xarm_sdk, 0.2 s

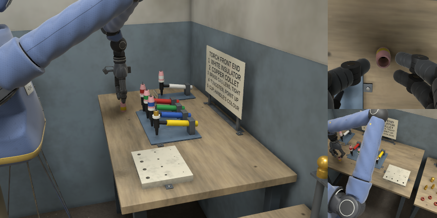R 538 204 76, 0 0 -100, 0 100 0, 36, tips 0 -30 176, 15 29 178, -15 29 178. Base. Camera 361 -1304 611, 23 90 -37, 97 -26 -2
arm.set_servo_cartesian([538.2, 204.0, 75.9, -180.0, 0.0, 179.8])
arm.set_gripper_position(203)
arm.move_thumb(0.0, -30.3, 176.3)
arm.move_index(15.2, 28.6, 177.9)
arm.move_middle(-15.2, 28.7, 177.8)
base.move(0.0, 0.0, 0.0)

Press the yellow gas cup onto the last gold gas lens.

arm.set_servo_cartesian([538.3, 203.8, 56.0, -180.0, 0.1, 179.7])
arm.set_gripper_position(199)
arm.move_thumb(0.0, -28.3, 176.3)
arm.move_index(15.2, 26.7, 177.9)
arm.move_middle(-15.2, 26.8, 177.8)
base.move(0.1, 0.0, 0.0)
